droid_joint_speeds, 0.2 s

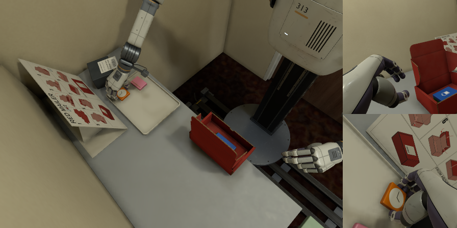R joints 79 65 -117 77 56 -18 35, 585 -508 839, 4 -17 -98, 100 9 2, 49, tips 15 14 124, 21 79 125, 4 79 125, -13 73 121, -28 74 109. L joints 45 87 -105 137 -84 -42 160, 366 194 988, 47 -61 -64, -76 9 -64, 26, tips 15 -26 124, 24 -67 125, 6 -68 125, -10 -40 66, -21 -39 59. Torso joints 765. Base. Camera 760 143 1725, -27 -39 -88, -74 67 -8

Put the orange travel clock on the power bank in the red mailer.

[0.12, 0.10, 0.01, 0.15, 0.04, -0.12, -0.08, 0.64, 0.000, 0.000, 0.000, 0.000, 0.000, 0.000, 0.000, 0.000, 0.000, 0.000, 0.000, 0.000, 0.000, 0.000, 0.000, -0.01, 0.02, -0.01, 0.00, -0.04, -0.01, 0.03, 0.72, 0.000, 0.000, 0.000, 0.000, 0.000, 0.000, 0.000, 0.000, 0.000, 0.000, 0.000, 0.000, 0.000, 0.000, 0.000, 0.000, 0.000, 0.000, 0.00]
